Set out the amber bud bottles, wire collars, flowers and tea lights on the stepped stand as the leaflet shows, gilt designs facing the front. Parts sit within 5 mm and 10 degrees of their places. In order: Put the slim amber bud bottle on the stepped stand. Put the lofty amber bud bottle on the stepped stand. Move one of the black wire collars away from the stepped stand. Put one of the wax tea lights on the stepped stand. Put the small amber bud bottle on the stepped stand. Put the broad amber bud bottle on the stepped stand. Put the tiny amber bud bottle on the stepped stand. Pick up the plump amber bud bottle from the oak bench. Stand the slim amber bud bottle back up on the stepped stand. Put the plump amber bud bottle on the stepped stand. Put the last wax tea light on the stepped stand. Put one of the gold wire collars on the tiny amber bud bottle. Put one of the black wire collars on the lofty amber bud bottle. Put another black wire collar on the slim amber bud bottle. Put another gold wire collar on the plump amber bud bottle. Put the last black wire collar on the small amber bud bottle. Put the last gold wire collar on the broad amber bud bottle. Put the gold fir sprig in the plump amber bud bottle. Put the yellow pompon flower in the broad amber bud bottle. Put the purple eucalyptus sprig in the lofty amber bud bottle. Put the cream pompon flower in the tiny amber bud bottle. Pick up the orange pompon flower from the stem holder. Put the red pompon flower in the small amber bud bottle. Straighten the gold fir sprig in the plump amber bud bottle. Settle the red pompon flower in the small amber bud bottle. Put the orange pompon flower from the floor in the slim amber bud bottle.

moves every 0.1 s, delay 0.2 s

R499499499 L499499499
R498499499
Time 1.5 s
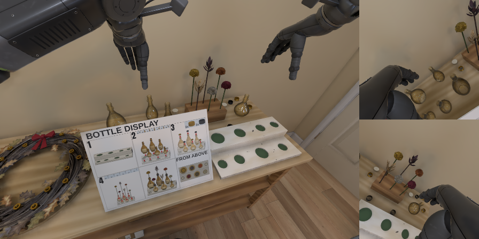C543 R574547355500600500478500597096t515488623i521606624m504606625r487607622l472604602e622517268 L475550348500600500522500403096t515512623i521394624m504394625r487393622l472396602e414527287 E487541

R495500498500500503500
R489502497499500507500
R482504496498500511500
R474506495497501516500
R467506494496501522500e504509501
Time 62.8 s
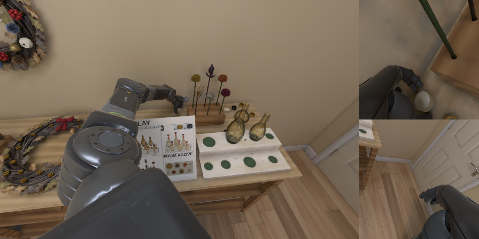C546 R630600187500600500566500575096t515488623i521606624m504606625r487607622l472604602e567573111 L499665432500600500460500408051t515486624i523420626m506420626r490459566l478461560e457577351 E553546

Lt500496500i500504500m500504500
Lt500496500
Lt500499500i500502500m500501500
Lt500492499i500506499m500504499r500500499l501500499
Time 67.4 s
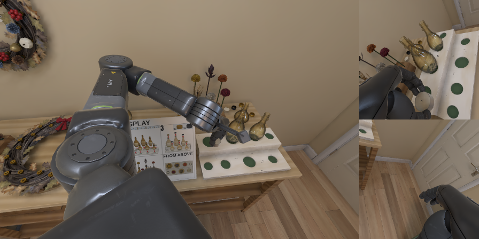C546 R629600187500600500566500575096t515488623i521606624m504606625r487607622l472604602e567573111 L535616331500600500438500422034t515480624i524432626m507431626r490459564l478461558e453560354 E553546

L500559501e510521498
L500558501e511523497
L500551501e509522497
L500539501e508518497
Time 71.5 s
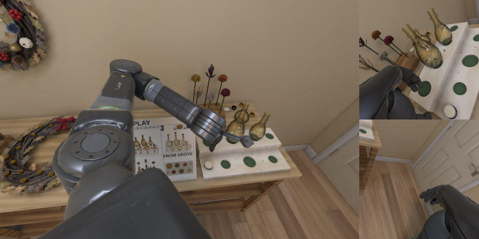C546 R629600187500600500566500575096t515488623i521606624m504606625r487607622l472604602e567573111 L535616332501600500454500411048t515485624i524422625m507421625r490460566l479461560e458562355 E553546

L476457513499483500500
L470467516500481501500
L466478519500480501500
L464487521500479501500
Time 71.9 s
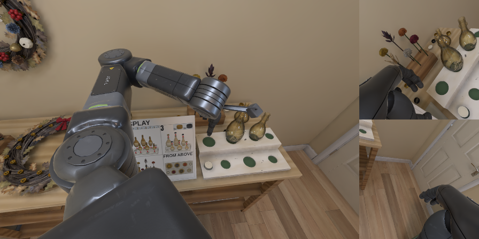C546 R629600187500600500566500575096t515488623i521606624m504606625r487607622l472604602e567573111 L527597336501600500474500404048t515485624i524422625m507421625r490460566l479461560e455554355 E553546

L462495523500479500500
L461500523500480500500
L460502523500480501500
L460503522500480501500
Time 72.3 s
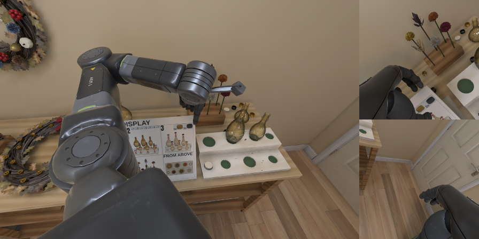C546 R629599187500600500566500575096t515488623i521606624m504606625r487607622l472604602e567573111 L512592344501600500503500400048t515485624i524422625m507421625r490460566l479461560e443553352 E553546

L460503522500480500500
L460504522500480500500
L460503522500480501500
L461503522500480501500
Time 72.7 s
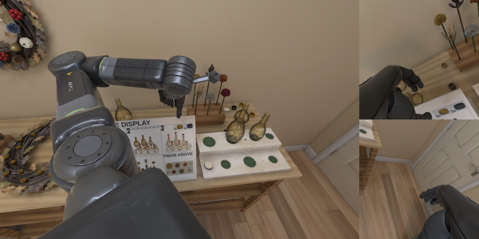C546 R630599187500600500566500575096t515488623i521606624m504606625r487607622l472604602e567573111 L496594353501600500530500405048t515485624i524422625m507421625r490460566l479461560e428553344 E553546

L461503522500480501500
L461504522500481500500e477501480
L460504522500480500500e480502480
L461505522500480500500
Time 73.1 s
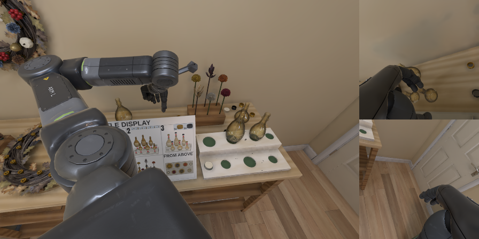C546 R630599187500600500566500575096t515488623i521606624m504606625r487607622l472604602e567573111 L479595361500600499556500417048t515485624i524422625m507421625r490460566l479461560e417552335 E553546

L462510521500480501500
L463516521501480501500e490491487
L467527519501481501500e494492492
L471537516500482501500e496497496
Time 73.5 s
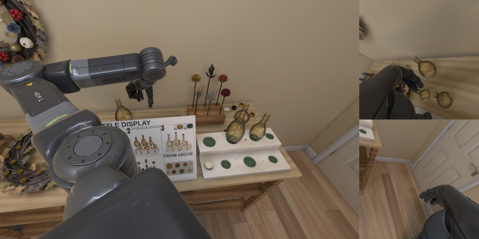C546 R630599187500600500566500575096t515488623i521606624m504606625r487607622l472604602e567573111 L463599370500600499577499436048t515485624i524422625m507421625r490460566l479461560e409552328 E553546

L480545512500485500500
L488548508501489500500
L495541503501493500500
L499530501500496500500
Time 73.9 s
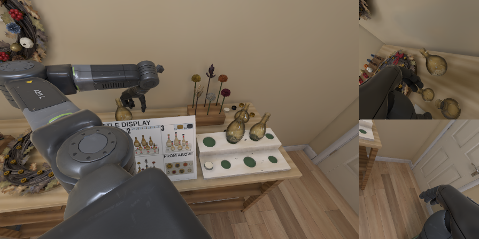C546 R630599187500600500566500575096t515488623i521606624m504606625r487607622l472604602e567573111 L452615376500600499590499455048t515485624i524422625m507421625r490460566l479461560e408550326 E553546

L501515500
hold
hold
hold
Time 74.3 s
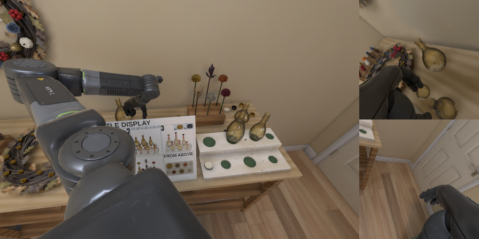C546 R630600187500600500566500575096t515488623i521606624m504606625r487607622l472604602e567573111 L451625376501600500592499460048t515485624i524422625m507421625r490460566l479461560e411550329 E553546

hold
L501508501500500501500
L501517501t500498500i500502500m500502500
L501523501t500495500
L501523500t501484498i500507500m499506499r500499498l500500498
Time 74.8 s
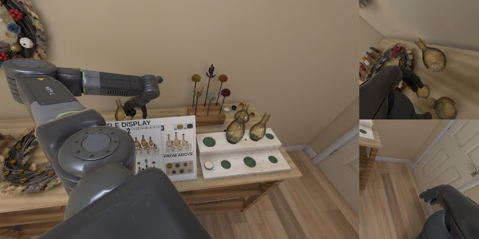C546 R630600187500600500566500575096t515488623i521606624m504606625r487607622l472604602e567573111 L451626376500600500592500460048t515485624i524422625m507421625r490460566l479461560e411551330 E553546

L501521500t500498500i500501500m499500500r500499500l500500499
L501518500t500503500m500500501l500501500
L501511501r500500501l500500501
hold
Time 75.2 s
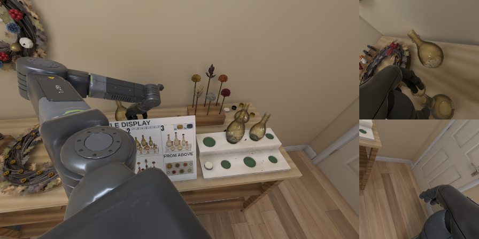C546 R630600187500600500566500575096t515488623i521606624m504606625r487607622l472604602e567573111 L451636376500600500592500460033t516475624i524427625m506425624r490459565l479461559e414551333 E553546

hold
Lt500497500i500502500m500503500
Lt500491500i500508500m500509499
Lt500488500i500511500m500513499
L501499500t500489500i500511500m500512500
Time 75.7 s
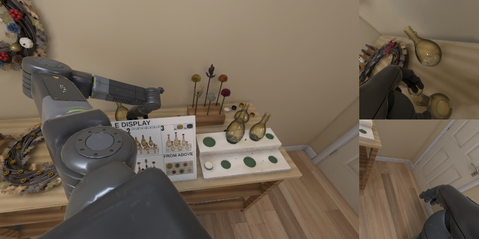C546 R630599187500600500566500575096t515488623i521606624m504606625r487607622l472604602e567573111 L451639376500600500592500460042t515482624i524425625m506424626r490459566l479461560e415552334 E553546

Lt500498500i500501500m500501500
Lt501486496i499506498m499506498r500500498l500500498
Lt503475490i498512496m499512494r500500497
Lt503474490i498514496m499514495l501500497
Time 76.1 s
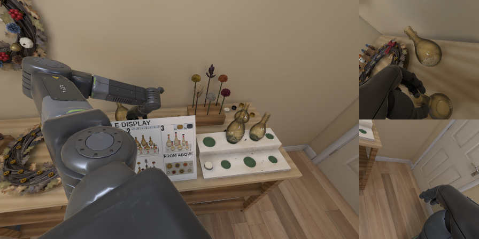C546 R630600187500600500566500575096t515488623i521606624m504606625r487607622l472604602e567573111 L451639376500600500592500460019t515470624i524436625m506436625r490459566l479461560e415552334 E553546

Lr500500497
Lt502478491m500512495r500500497l501499497
Lt502477491
Lr500500497l500500498
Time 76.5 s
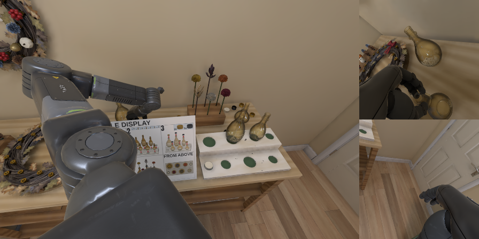C546 R630599187500600500566500575096t515488623i521606624m504606625r487607622l472604602e567573111 L451639376500600500592500460014t516466623i523437625m505438625r490459563l479461557e415552334 E553546

Lr500500497l500500498
hold
L501499500t501478491r500499497l500499498
L501497501
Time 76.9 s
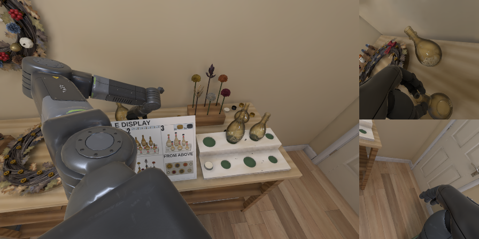C546 R630599187500600500566500575096t515488623i521606624m504606625r487607622l472604602e567573111 L451639376500600500592500460014t516466623i523437625m506438625r490460559l479460554e415552334 E553546

L502492501
L502487501500501500500m500511495r499499499l500499499
L504481500500503500500
L506475500500505500500
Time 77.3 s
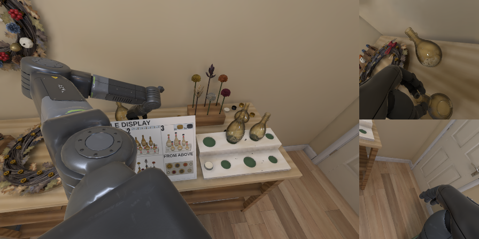C546 R630599187500600500566500575096t515488623i521606624m504606625r487607622l472604602e567573111 L451637376500600500592500460014t516466623i523438625m506438625r490459557l479459552e415552334 E553546

L511470501500508500500t502474489i498513496m500514494r500499499
L516468502500510500500t502471487i498515495m499515493
L522468503500513500500
L527471503500515501500t502472488
